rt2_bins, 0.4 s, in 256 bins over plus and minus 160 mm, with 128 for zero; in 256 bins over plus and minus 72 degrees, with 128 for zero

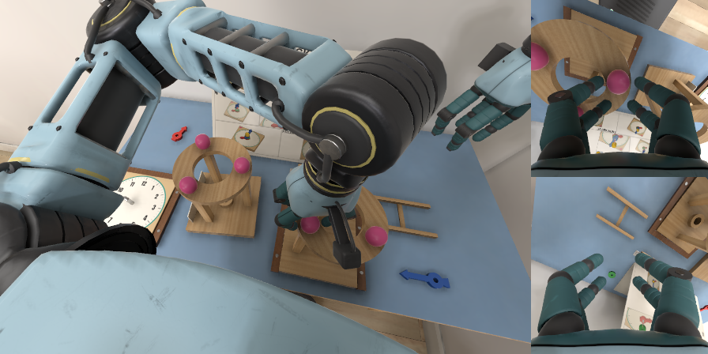R 483 -202 250, 0 0 -100, -66 75 0, 40, tips 18 -29 131, 19 28 131, -19 27 130, -19 -28 131. L 261 7 203, 7 3 -100, -47 88 0, 39, tips 18 27 131, 19 -28 131, -19 -19 129, -19 19 129. Head 21 58. Camera 117 24 517, 49 19 -85, 36 -93 0

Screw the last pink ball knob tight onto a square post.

0 128 128 128 128 128 128 163 128 128 128 128 128 128 128 128 128 128 128 128 118 133 128 128 128 214 168 128 128 128 128 129 128 128 127 128 128 129 128 128 128
